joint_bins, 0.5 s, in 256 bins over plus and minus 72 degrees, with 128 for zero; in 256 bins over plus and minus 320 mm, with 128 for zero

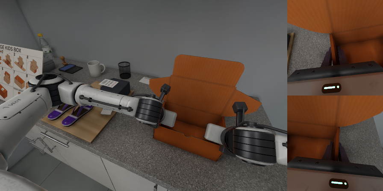R joints 99 30 -113 118 45 -73 101, 530 -102 23, 66 0 -75, 0 -100 0, 22. L joints 77 38 -90 120 37 -84 86, 529 122 23, 66 1 -76, 1 -100 0, 22. Torso joints 373. Base. Head 25 38. Camera 148 36 445, 71 33 -61, 42 -91 0

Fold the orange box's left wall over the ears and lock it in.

134 130 133 134 135 123 126 45 133 129 134 134 136 120 127 44 128 128 128 128 128 128
